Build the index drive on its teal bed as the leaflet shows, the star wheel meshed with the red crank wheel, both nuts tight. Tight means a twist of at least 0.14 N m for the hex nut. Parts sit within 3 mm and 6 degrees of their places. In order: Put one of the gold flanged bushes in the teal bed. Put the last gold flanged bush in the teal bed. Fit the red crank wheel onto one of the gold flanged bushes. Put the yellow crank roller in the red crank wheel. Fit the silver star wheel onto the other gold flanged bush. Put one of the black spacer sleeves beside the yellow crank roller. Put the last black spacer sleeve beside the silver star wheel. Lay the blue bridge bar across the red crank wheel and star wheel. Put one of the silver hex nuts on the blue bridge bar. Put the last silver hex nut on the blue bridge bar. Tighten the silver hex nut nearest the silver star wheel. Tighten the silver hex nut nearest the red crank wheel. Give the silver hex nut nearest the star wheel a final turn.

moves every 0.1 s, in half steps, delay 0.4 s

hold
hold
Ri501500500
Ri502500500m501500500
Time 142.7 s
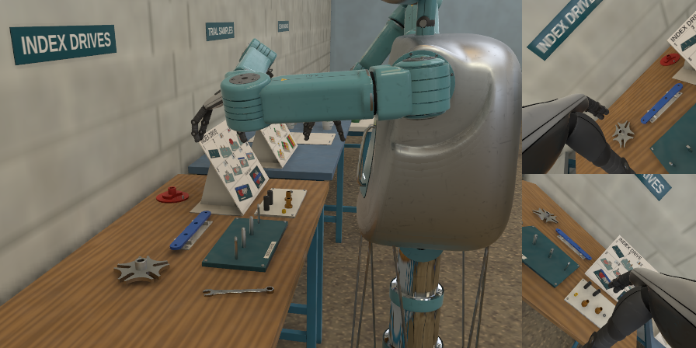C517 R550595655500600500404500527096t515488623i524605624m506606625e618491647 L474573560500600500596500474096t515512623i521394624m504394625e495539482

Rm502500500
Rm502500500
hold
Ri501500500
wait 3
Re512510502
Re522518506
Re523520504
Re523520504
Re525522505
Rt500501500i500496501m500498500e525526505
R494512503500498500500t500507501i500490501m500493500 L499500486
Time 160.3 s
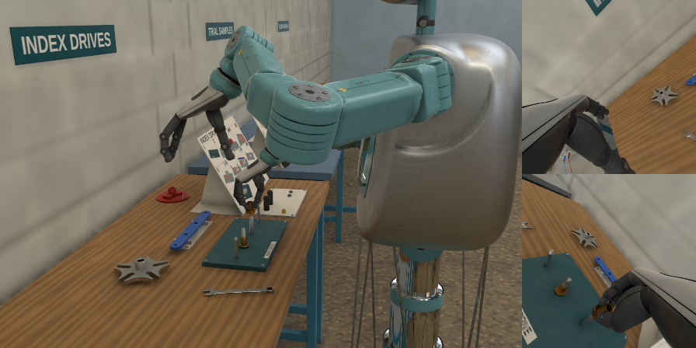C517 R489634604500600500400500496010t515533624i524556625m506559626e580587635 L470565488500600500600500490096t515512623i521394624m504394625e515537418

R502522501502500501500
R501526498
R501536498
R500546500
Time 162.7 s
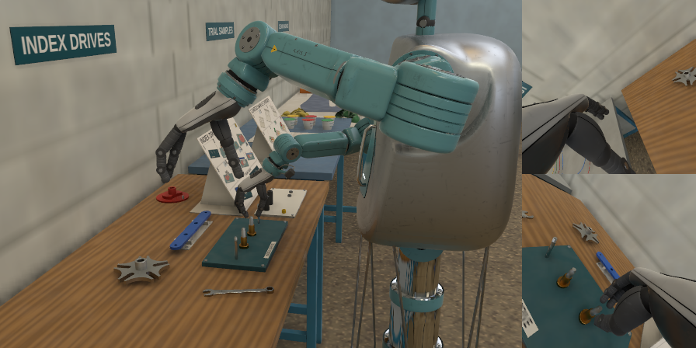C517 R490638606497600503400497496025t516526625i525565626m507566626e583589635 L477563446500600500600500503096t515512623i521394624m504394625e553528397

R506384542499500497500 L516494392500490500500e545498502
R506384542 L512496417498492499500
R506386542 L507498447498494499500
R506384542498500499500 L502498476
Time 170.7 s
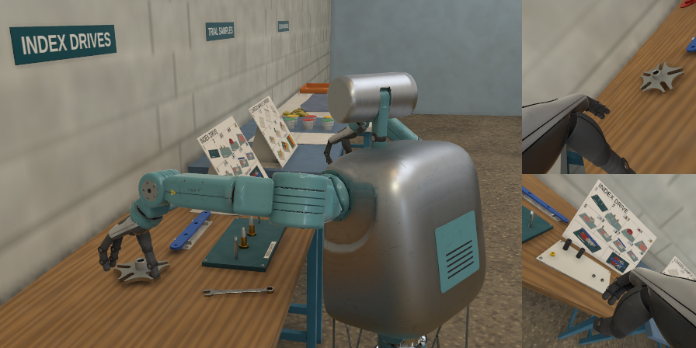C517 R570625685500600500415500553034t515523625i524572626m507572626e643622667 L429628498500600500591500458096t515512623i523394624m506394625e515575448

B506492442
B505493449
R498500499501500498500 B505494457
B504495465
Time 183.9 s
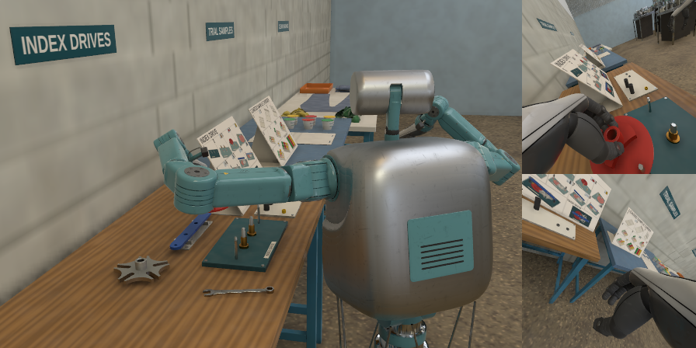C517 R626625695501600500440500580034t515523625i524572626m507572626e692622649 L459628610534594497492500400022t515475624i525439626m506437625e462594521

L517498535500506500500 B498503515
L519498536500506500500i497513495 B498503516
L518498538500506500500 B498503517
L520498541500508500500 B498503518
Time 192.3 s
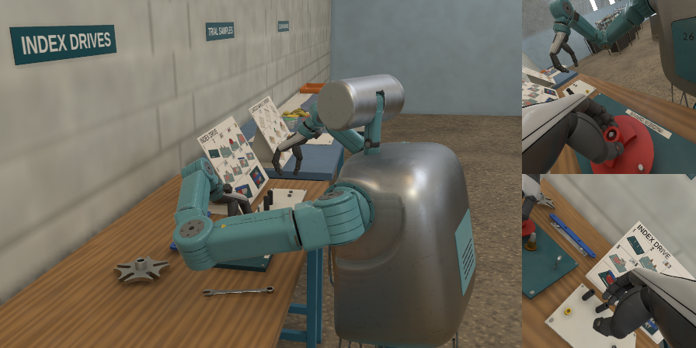C517 R520625661500600500402500521034t515523625i524572626m507572626e599622670 L485646583524596486448500415022t515475624i524439625m506437625e465619503

hold
Rm500499499
Rt500496501i500505501m499495497
Rt500486502i497516502m498483486
Rt500474500i494527500m499474469
Rt500471497i493527497m500478460
Rt500478497i494518496m501490469
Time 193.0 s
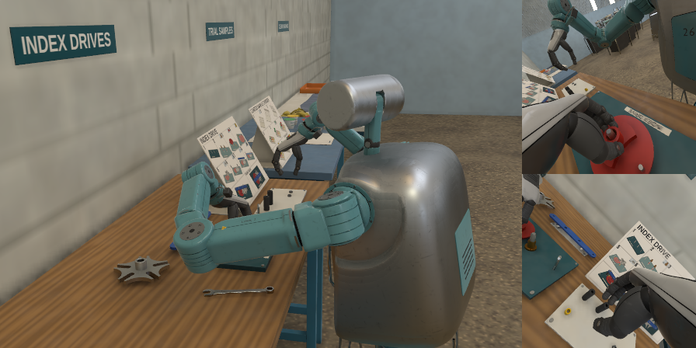C517 R520625661500600500402500521034t515522625i524572626m507571625e599622670 L485648583524596486448500415022t515475624i524439625m506437625e465620502

Rm501498481
Rm501500491
Rm500500495
R500502500t500505501i500497501 L500500500t501483495i498509497m500507497
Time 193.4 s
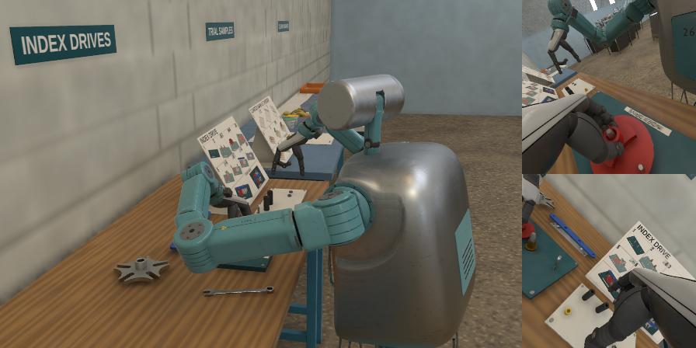C517 R520625661500600500402500521062t515495625i518601625m505544588e599622670 L485648583524596486448500415022t515475624i524439625m506437625e465620502

R498512496500496500500t500510502i500492502m500500499 L500498500t500494499i499503499m500502499
R495526493500492500500t500514501i500489501 Lt500501500i500499500m500499500
R492550486500486500500t501513498i500488500 L500496500i500499500m500499500
R489572480500478500500t501511493i500489494 L500492500t501502500i500499500m500498500
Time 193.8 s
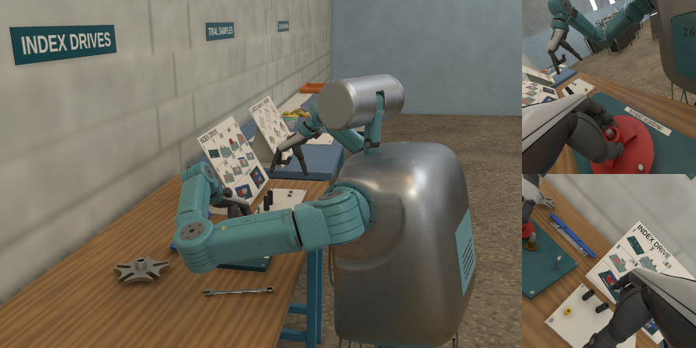C517 R520625661500600500402500521072t515488623i515606624m506544575e599622670 L485648583524596486448500415022t515475624i524439625m506437625e465620502

R485582478500474500500t500511486i500487486 L498480499499500502500t501502500i500498500m500498500
R485580478499476502500t500510485i500488484 L493468496499496502500t500505500i500493500m500494500
R488560484499482502500t501509488i501490488 L472456484497478505500t500509500i500484499m500489500
R494536490500490500500t501509494i501491495 L449450469494460510500t500506500i500487499e487456449
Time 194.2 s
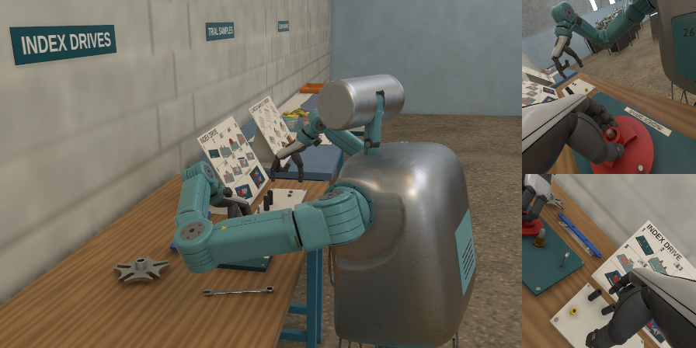C517 R519634659500600500401500513049t515504623i515592625m506544574e601624669 L485647583524596486448500415026t515477625i524437626m506435625e465620502

R497516494500496500500t500502499i500501501m500500499 L428458457494444515500t500503500i500493500
Rt500502500i500498500m500500499 L418470451493436517500
Rt500503500i500497499m500499500 L412480448493432517500t500499500
Rm500500501 L411486450493430517500
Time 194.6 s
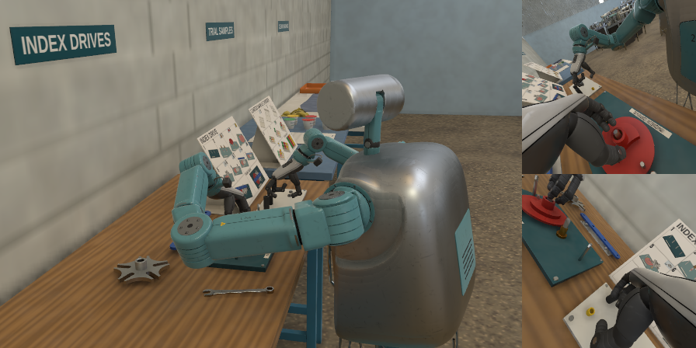C517 R516648655500600500400500497028t516517607i516576608m506544574e604631666 L481639581522597487458497409042t515483625i524426625m506427625e464616500

Rt500499499i500499499 L411488450496430516500
Rt500501499i500497499m500500499 L412488448497430514500
Rt500502500i500499500m500500499 L412488448497430514500
Rt500499500i500498500 L413490451498430512500
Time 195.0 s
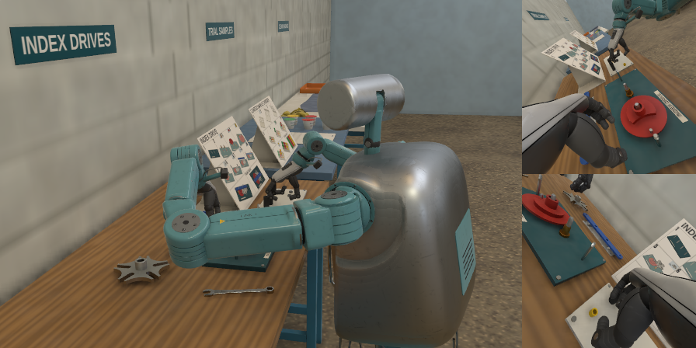C517 R516650655500600500400500496022t516521607i517572608m506543574e604632666 L463633570515598491505490401046t515484625i524423626m506423625e463608485

Rt501501500i500501500m500500501 L413490451499430513500e505482475
Ri500501500 L412490448500430512500
Rt500502500 L418490451501434510500
L425490458503440511500
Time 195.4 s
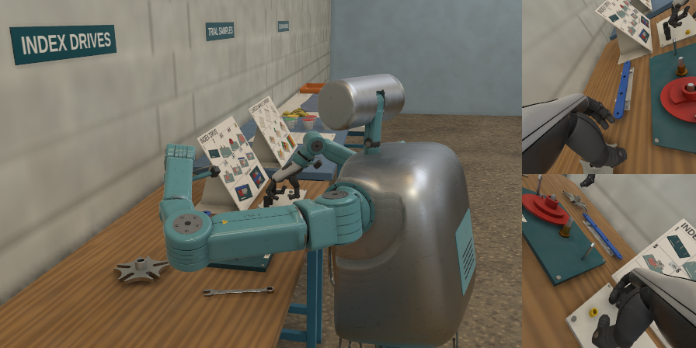C517 R516650655500600500400500496019t516523606i517570607m506543574e604632666 L444631559509599495556490418046t515484625i524423626m506423625e465604474

L444492468502454508500
L465496480500470504500
L484500491
L497500498499496502500
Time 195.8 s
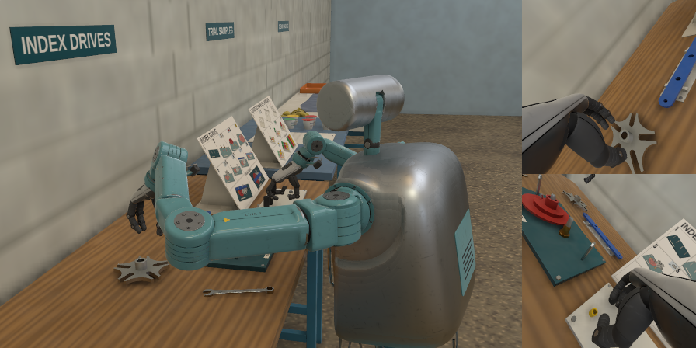C517 R516650655500600500400500496019t517523606i517571607m506543575e604632666 L425629548503600499589497455046t515484625i524423626m506423625e466602470

L500500500
hold
R500502500t500502500i500498500
R498512499t501505500i501496500
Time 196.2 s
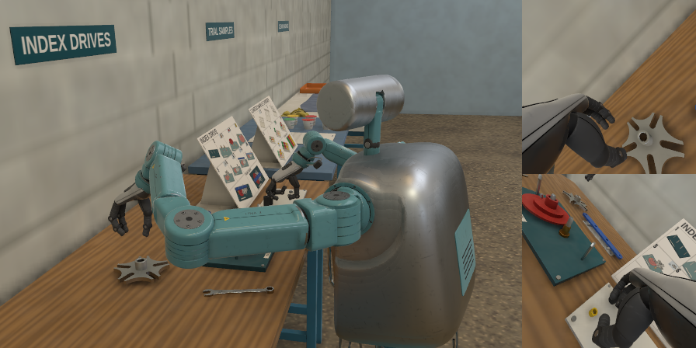C517 R516650655500600500400500496019t517523606i517571607m506543575e604632666 L419628544500600500596500473046t515484625i524423626m506423625e465601471

R498524496i501496500
R498540496i500496500
R499548497i500496500
R500542500t500501500i500496500
R500526500t500502500i501496500
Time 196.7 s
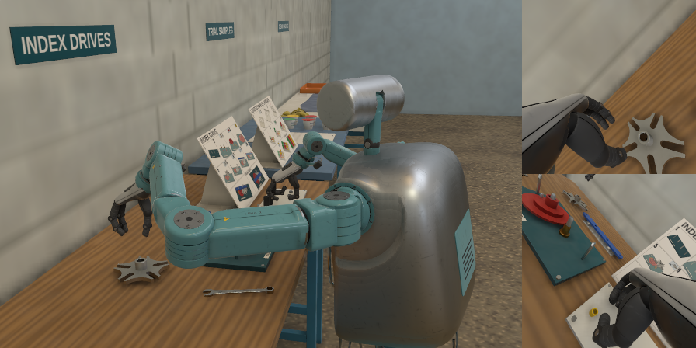C517 R516651655500600500400500496016t517525606i517569607m506543575e604633666 L419628544500600499596500473046t515484625i524423626m506423625e465601471

R500512500t500503500i501496500
Rt500503500i500496500
Rt500503500i500496500
R500500500t500503500i500496501
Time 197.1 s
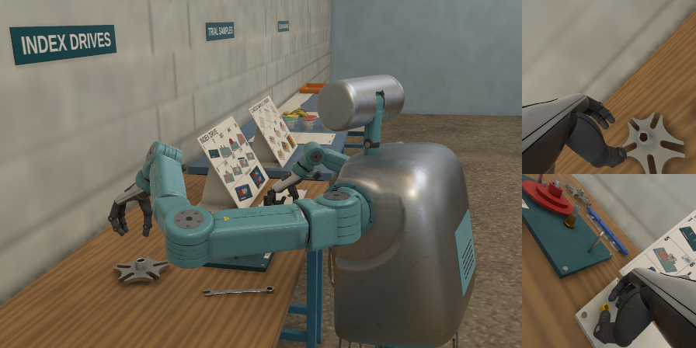C517 R515659654500600500400500496010t518529606i518564607m506543575e607635664 L419628544500600499596500473046t515484625i524423626m506423625e465601471

Rt500503500i500496501
Rt500500499i500499499m500500499
Rt501502498i501497498m500500497
Ri501497497
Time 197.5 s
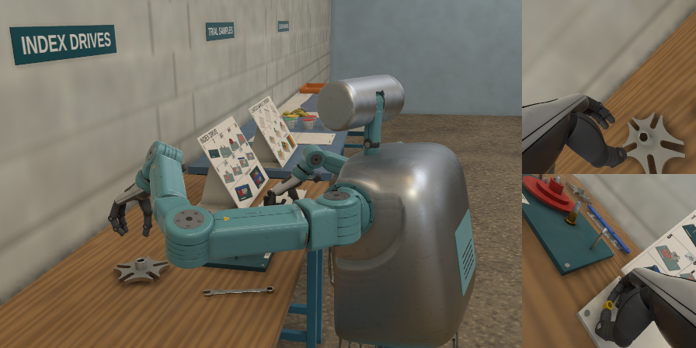C517 R515661654500600500400500496005t517532606i518560607m506543575e607636664 L419628544500600499596500473046t515484625i524423626m506423625e465601471

Rt501505498i501496498m500500497
Rt500504499m500500497
Rm500500497
Rm500500497
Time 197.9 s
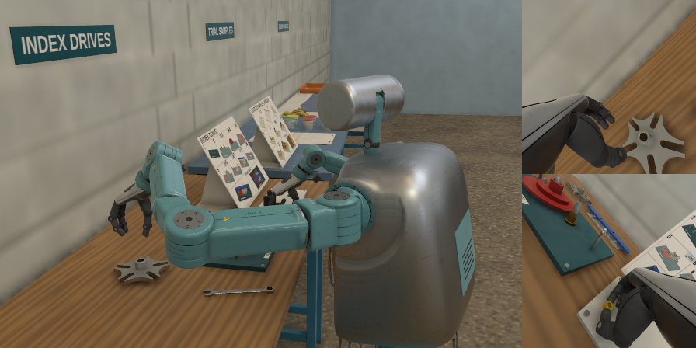C517 R515661654500600500400500496004t517532606i518558608m506543573e607636664 L419628544500600499596500473046t515484625i524423626m506423625e465601471

R500498500m500500497
R500488500
R500474500m500500497
R500448500
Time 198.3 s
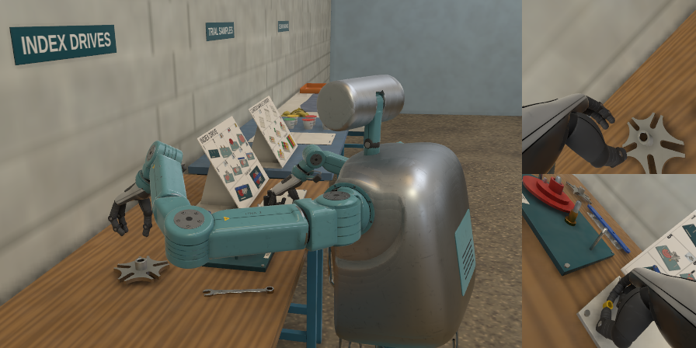C517 R515661654500600500400500496002t518533606i519558607m506544570e607636664 L419628544500600499596500473046t515484625i524423626m506423625e465601471

R498426496m500500497
R491424476
R479434451
R465454420m500501499
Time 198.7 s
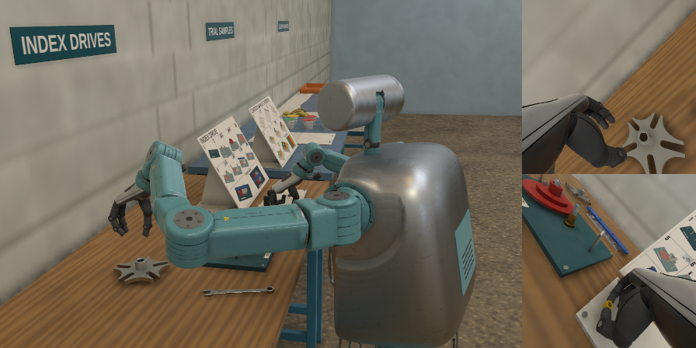C517 R515658654500600500400500496002t518533606i519558607m506544566e606635664 L419628544500600499596500473046t515484625i524423626m506423625e465601471

R455474394
R452488383
R450496382500498500500
R450502382
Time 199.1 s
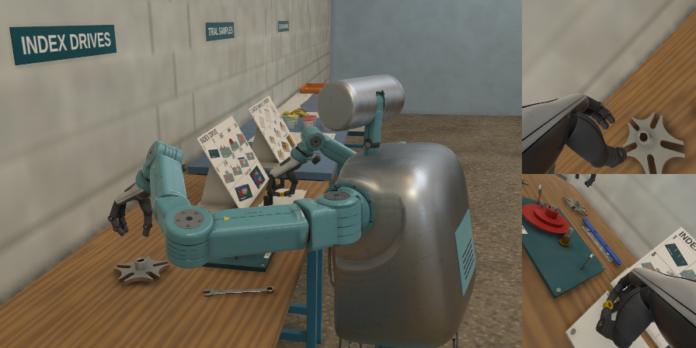C517 R513643649500600500400500496002t518534606i519558607m506544564e597632666 L419628544500600499596500473046t515484625i524423626m506423625e465601471

R451502380e398490456
R451502380e403480452
R450502382e407470449
R450504382e410472440
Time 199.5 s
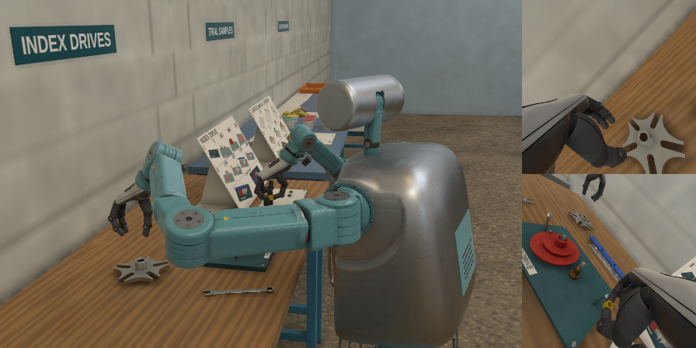C517 R503639625500600500400500496003t518534606i519558607m506545563e574634661 L419628544500600499596500473046t515484625i524423626m506423625e465601471

R451508385e418480430
R453516388e431472435
R460526401e446462449
R474532437e471480470
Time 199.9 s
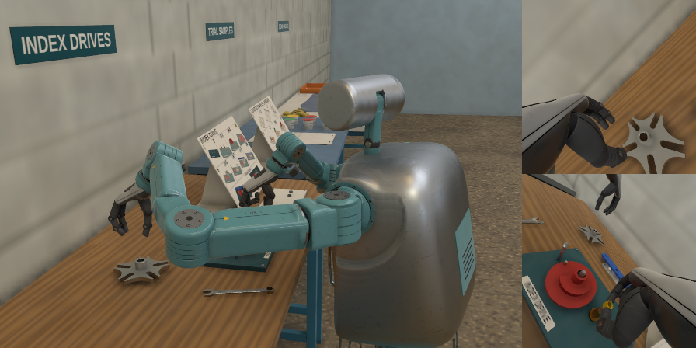C517 R493640599501600501400501495003t518534606i519558607m506545563e553630650 L419628544500600499596500473046t515484625i524423626m506423625e465601471

R488534472e492504486
R495522493
R498508499
hold
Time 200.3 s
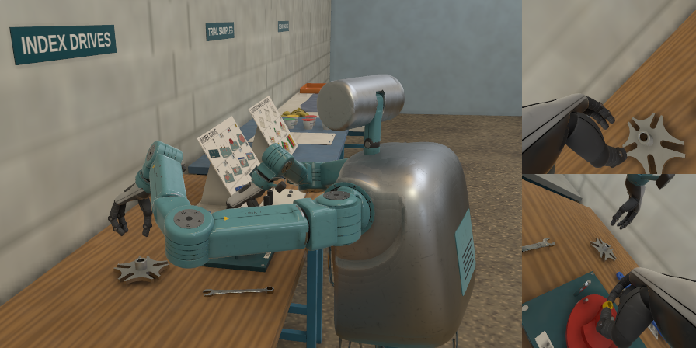C517 R483643575501600501400501495003t518534606i519558607m506545563e537623637 L419628544500600499596500473046t515484625i524423626m506423625e465601471

hold
hold
hold
hold
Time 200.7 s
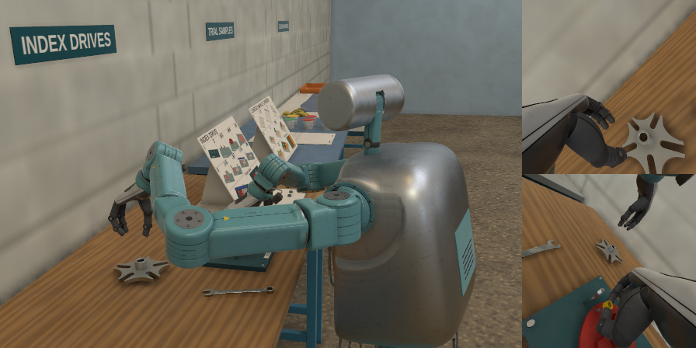C517 R482648571500600500400500495003t518534606i519558607m506545563e536624635 L419628544500600499596500473046t515484625i524423626m506423625e465601471

R500506500
R501514498497502501500
R501520498
R503522499497500501500
R501520498497500501500
R500520500
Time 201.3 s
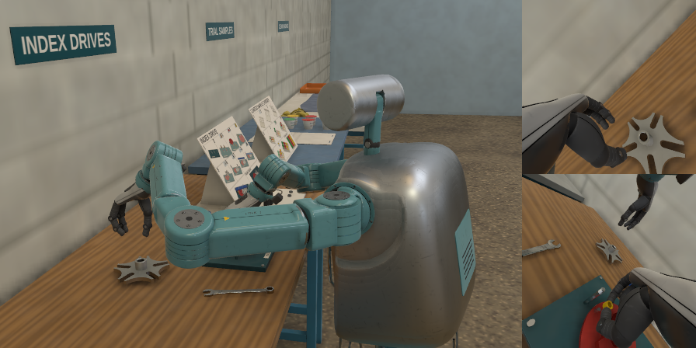C517 R482649571500600500400500496003t518534606i519558607m506545563e536624635 L419628544500600499596500473046t515484625i524423626m506423625e465601471

R500518500
R500514500
R500508500
hold
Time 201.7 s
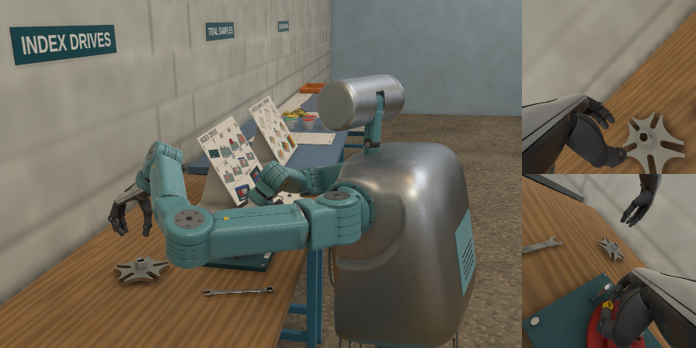C517 R482653570499600498400499496003t518534606i519558607m506545563e538627635 L419628544500600499596500473046t515484625i524423626m506423625e465601471

hold
hold
Lt500501500i499499500
Lt500507501i498492501m500509497
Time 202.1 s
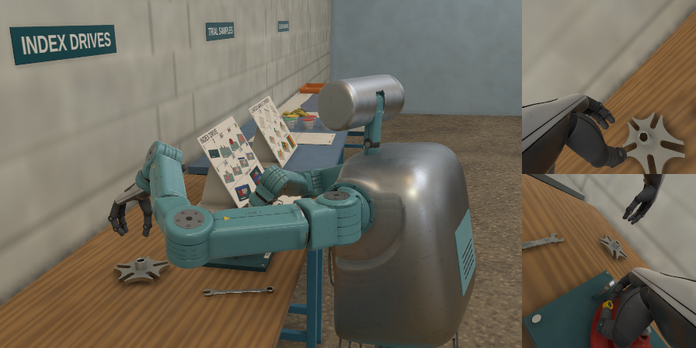C517 R482656570499600498400499496003t518534606i519558607m506545563e539629635 L419628544500600499596500473046t515484625i524423626m506423625e465601471

Lt500517501i495481501m499525480
Lt500524499i495479499m500532460
Lt500522498i494481497m500521460
Li495489497m501509474
Lm501501488
Lm501501494
Lm500500496
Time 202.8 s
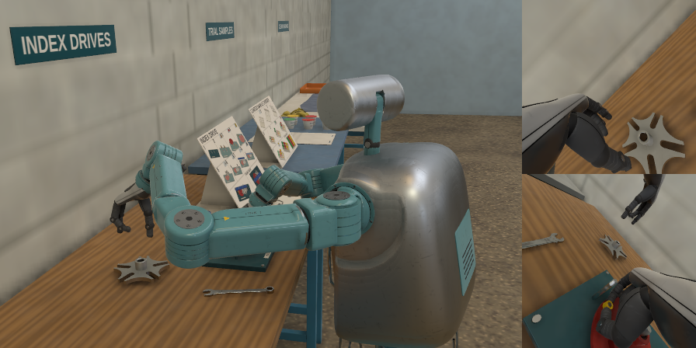C517 R482656570499600498400499496003t518534606i519558607m506545563e539629635 L419628544500600499596500473057t515499626i520405627m505448604e465601471

R500498500t500502499i500498499 L501508503t500491501i500505501
Rt501500500i500499500 L500524509t500485502i500511502
R500496500t500499500i500501500 L499548518500498500500t500485499i500511501
Rt500498500i500502500 L500572525502494501500t500489494i500513496
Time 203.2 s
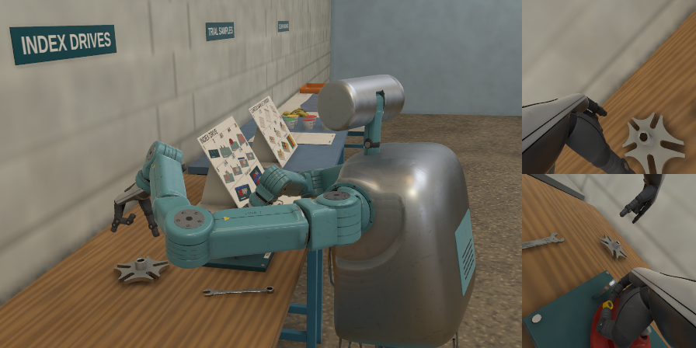C517 R482656570499600498400499496003t518534606i519558607m506545563e539629635 L419628544500600499596500473072t515512623i515394624m506456577e465601471

R500488500t500497501i500502500 L500574525503494499500t500490487i500512490
R500476500t500496501i500503500 L500556521501496498500t501489484i501513484e498520515
R505456512t499495500i499506500m500499504 L500534512500498500500t500495491i501509487e499508511
R511434534500502500500t499497499m500498507e501460523 Lt500495494i500503493e499502502
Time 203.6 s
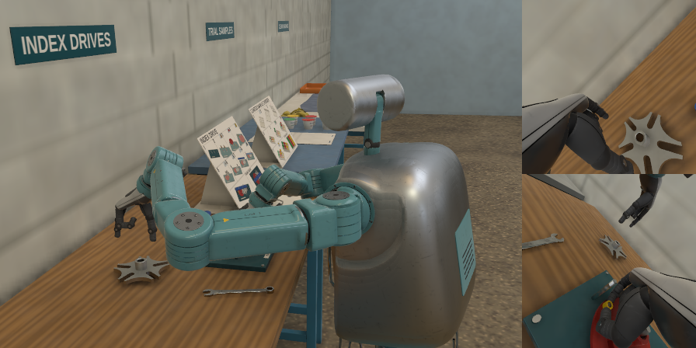C517 R482655570499600498400499496004t518533607i518559608m506545563e539629635 L419633546500600499596500474053t515499625i515404625m506457575e465603472

R518430561500504500500m500498507e517440551 Lt499498499i499499501m500500499
R527442587501506498500m500500506e538446570 L499500502t500494498i500503501m500500498
R533458604501508498500m500501505e557468574 Lt501500500i500501499m500500499
R534472611501508498500 L500500500t501496499i501505497m500500499
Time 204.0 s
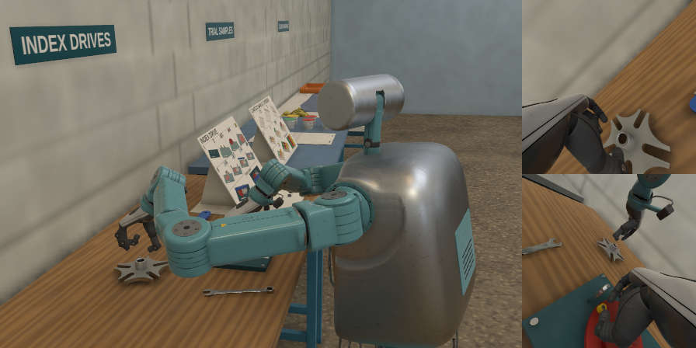C517 R482650571499600498400499496010t518529607i518563608m506544564e538626636 L419645550500600500597500477032t516486610i516422610m506457575e465608475

R534478614501508498500 Lt500493499i501508497m500500497
R536482615501508498500 Lt501489497i502511496
R536484615501506498500 Lt500504499i500496500m500500502
R536486615501506498500 Li499492501
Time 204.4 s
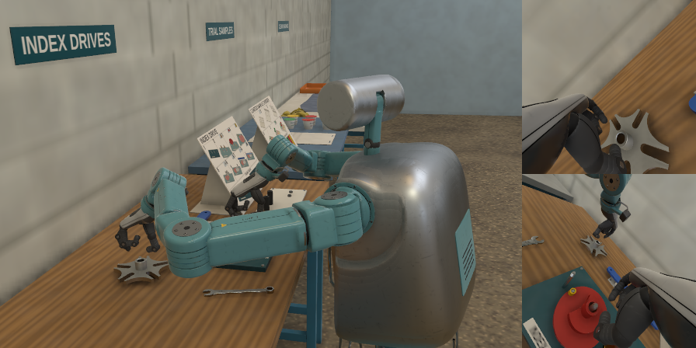C517 R488637589499600498400499501012t517527606i518566608m506543572e546616649 L419646550500600500597500477027t516482608i516424610m506456573e465608475

R536486615503508499500
R534484614502508501500
R534484614500508500500
R536484615501508498500
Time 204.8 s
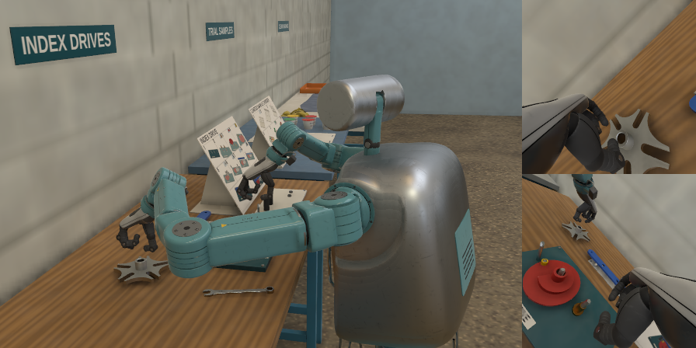C517 R495633614500600498400500506013t517527606i518566608m506543574e564615663 L419646550500600500597500477016t517475606i517431606m506457571e465608475

R535486612501508498500
R533486604503508499500
R526488584503506499500
R518492558
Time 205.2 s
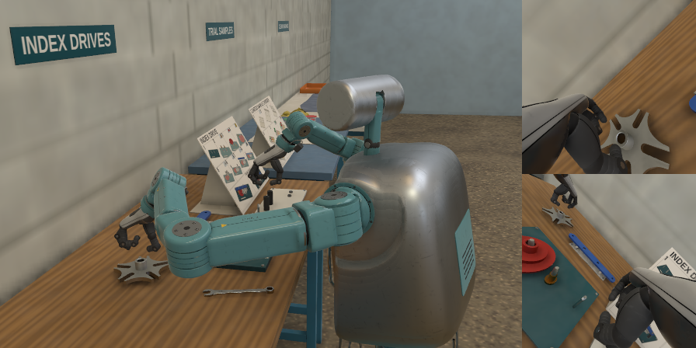C517 R502630639499600499401499511013t517527606i518566608m506543574e583613670 L419646550500600500597500477029t516483607i516423607m506456574e465608475

R509496533500502500500
R504498514
hold
hold
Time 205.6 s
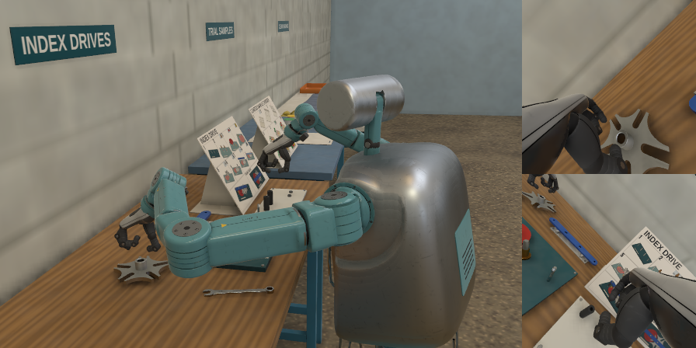C517 R509627661500600500401500517013t517527606i518566608m506543574e596611672 L419646550500600500597500477029t516483607i516423607m506456574e465608475

L500510500
L500524500500498500500
L500540500
L500548500
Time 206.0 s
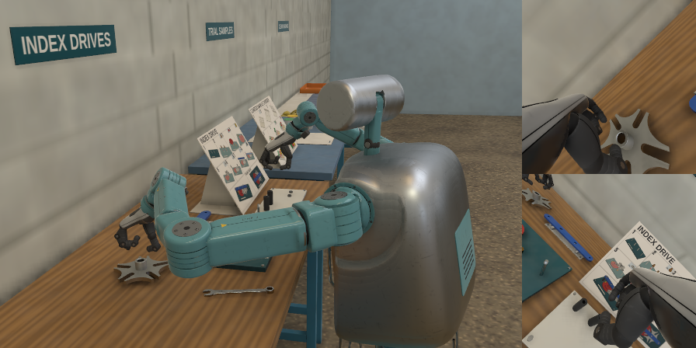C517 R510626665500600500401500517013t517527606i518566608m506543574e598611672 L419646550500600500597500477029t516483607i516423607m506456574e465608475

L500540500
L500526500
L500514500
hold
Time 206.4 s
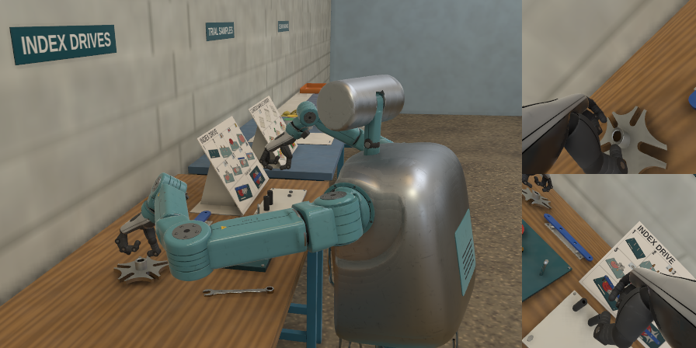C517 R510626665500600500402500517013t517527606i518566608m506543574e598610672 L418651550500600500598500478029t516483607i516423607m506456574e465610475

hold
Lt500498500i500503500
Lt500495500i500505500
hold
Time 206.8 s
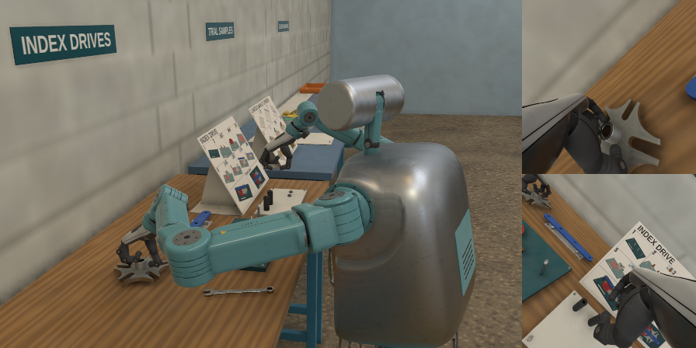C517 R510626665500600500402500517013t517527606i518566608m506543574e598610672 L419657550500600500598500478029t516483607i516423607m506456574e465613475

Lt501496500i501505500
Li501505500
Lt500498500i500505500
Li500505501
Lt500497500i500505501
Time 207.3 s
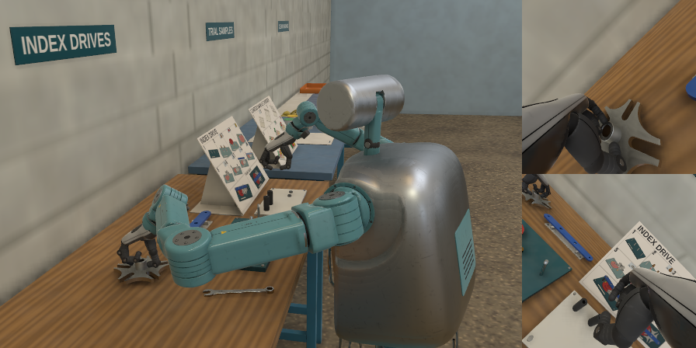C517 R510626665500600500402500517013t517527606i518566608m506543574e598610672 L418657550500600500598500478022t516479607i517427607m506456574e465613475

Lt501496500i501505500
Lt500499500i500501499
Lt501492497i502509495m500500498
Lt501483493i503517490m500500497
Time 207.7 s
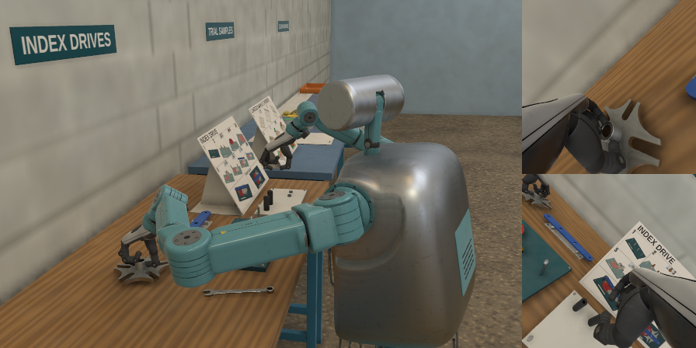C517 R510626665500600500402500517013t517527606i518566608m506543574e598611672 L418657550500600500598500478017t516477607i517433608m506456574e465613475

Lt503477489i505522486m500500497
Li505522487m500500497
Lt503476489i505523487m500500497
Lm500500497
Li505523486m500500497
L500500500
L500492500m500500497
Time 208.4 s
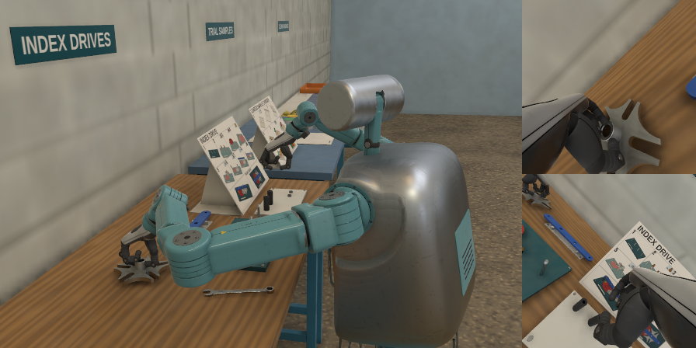C517 R510626665500600500402500517013t517527606i518566608m506543574e598610672 L418657550500600500598500478014t517474607i517435608m506456570e465613474

L500484500
L501466503i505523485m500500497
L504450505
L519450515e495474509
L537452528500504500500t503476487m500499499
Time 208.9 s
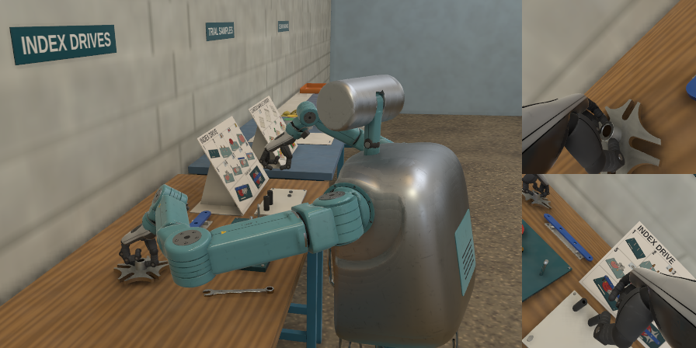C517 R510626665500600500402500517013t517527606i518566608m506543574e598611672 L419657550500600500598500478013t517474607i517435608m506456567e465613474

L559456543500508500500
L573460553500510500500
L579466559500512500500
L581470560500512500500
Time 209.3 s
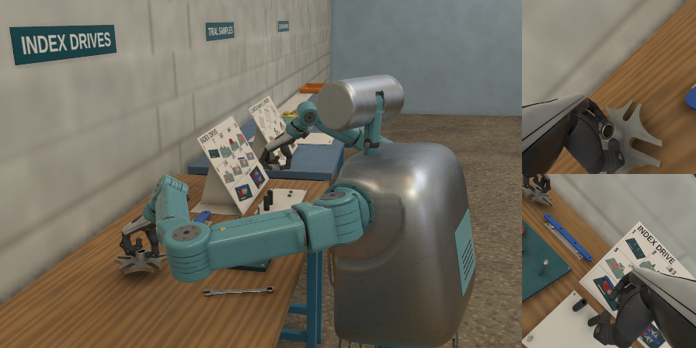C517 R510626665500600500402500517013t517527606i518566608m506543574e598610672 L420650551500600500597500478013t517474608i518435609m506456564e465610475

L583474561500512500500e496488555
L583474561500512500500e499486559
L583474561500512500500e500486564
L583474561500512500500e503486568
